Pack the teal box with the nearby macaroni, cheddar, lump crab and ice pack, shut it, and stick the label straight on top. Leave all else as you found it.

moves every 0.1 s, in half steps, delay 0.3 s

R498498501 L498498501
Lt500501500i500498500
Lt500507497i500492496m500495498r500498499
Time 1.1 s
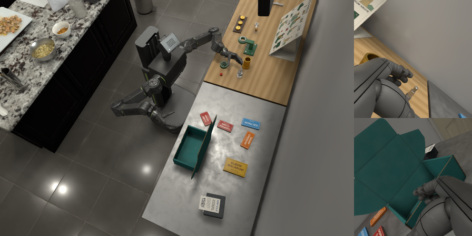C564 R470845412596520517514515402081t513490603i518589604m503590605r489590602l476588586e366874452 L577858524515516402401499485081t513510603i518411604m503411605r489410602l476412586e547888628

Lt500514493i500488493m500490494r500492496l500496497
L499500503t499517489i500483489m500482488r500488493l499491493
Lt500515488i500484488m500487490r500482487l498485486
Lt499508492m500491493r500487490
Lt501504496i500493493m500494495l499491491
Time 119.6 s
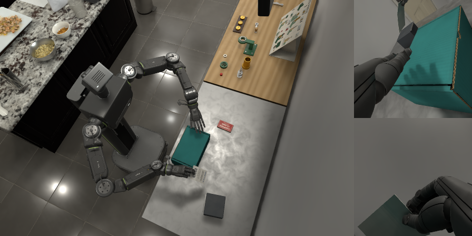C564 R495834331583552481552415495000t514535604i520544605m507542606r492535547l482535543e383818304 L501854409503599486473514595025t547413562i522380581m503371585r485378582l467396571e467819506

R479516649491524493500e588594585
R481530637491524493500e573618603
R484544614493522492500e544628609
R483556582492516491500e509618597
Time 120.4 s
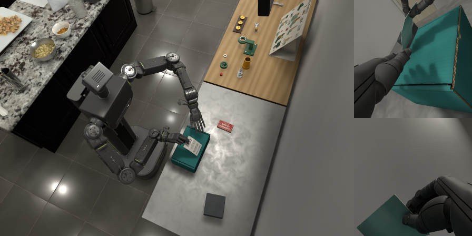C564 R488840373582542461544410496000t514535604i520544605m507541606r492535547l482535543e399846329 L501854409503599486473514595025t547413562i522380581m503371585r485378582l467396571e467819506

R479552508e459546529
R487538505498500497500e468534524
Re480520514
R496508500
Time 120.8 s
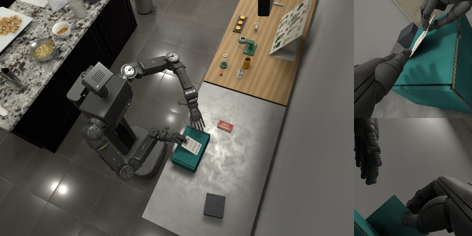C564 R484851376584535459538408498000t514535604i520544605m507541606r492535547l482535543e391856334 L501854409503599486473514595025t547413562i522380581m503371585r485378582l467396571e467819506

hold
hold
hold
hold
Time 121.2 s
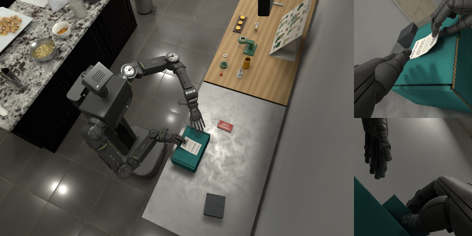C564 R483854377584534459537407499000t514535604i520544605m507541606r492535547l482535543e389858336 L501854409503599486473514595025t547413562i522380581m503371585r485378582l467396571e467819506

hold
Rt498519491r499501500
R498500497 L496498498
hold
hold
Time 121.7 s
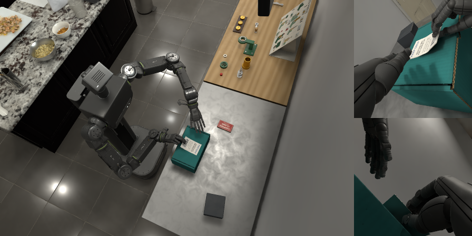C564 R483855377584534459537407499000t514535604i520544605m507542606r492535547l482535543e389859336 L501854409503599486473514595025t547413562i522380581m503371585r485378582l467396571e467819506

hold
L493504476502504499500
L488508452502508499500
L481514421501512497500
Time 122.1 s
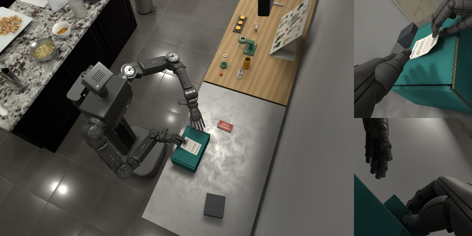C564 R483855377584534459537407499000t514535604i520544605m507542606r491536547l482535543e389858336 L501854409503599486473514595025t547413562i522380581m503371585r485378582l467396571e467819506

L475520403501514497500
L472528402499514498500
R496498498 L473538416500512500500
L481544444
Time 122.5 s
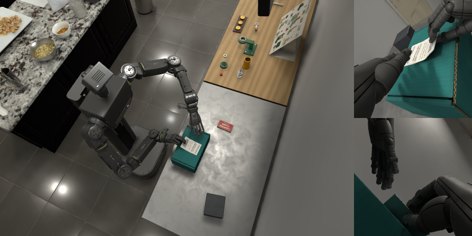C564 R483855377584534459537407499000t514535604i520544605m507542606r491536547l482535543e389858336 L500856401503599487477514596025t547413562i522380581m503371585r485378582l467396571e469820500

L485546467499504498500
L492542486
L495538496
L497524499m501499500
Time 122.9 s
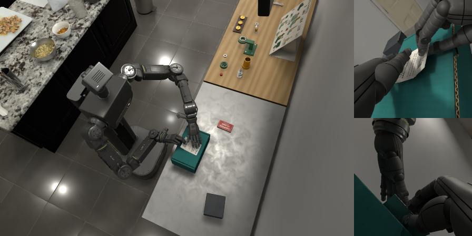C564 R483855376584535459537407499000t514535604i520544605m507542606r491536547l482535543e389858336 L496864387502599487484514598025t547413562i522380581m503371585r485378582l467396571e471826487

Lm501502503
hold
Lm500505506
Li500502502m500504505r500502503
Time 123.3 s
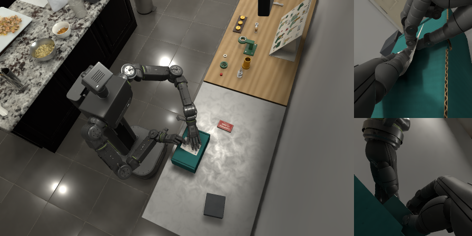C564 R483855376584534459537407499000t513535604i519544605m507542606r491536547l482535543e388858336 L496868386503599484484516597027t547412562i523378580m504368581r485377580l467396571e470828487

Lt500501501m500505506r500503503
Rt499510496i499496498m498496498 Lt500501502i500502503
Rt501500500i500499500m500499500 Lm500506507r500503503
Rt500499500i500501500m500501500 Lt500501502m500506507
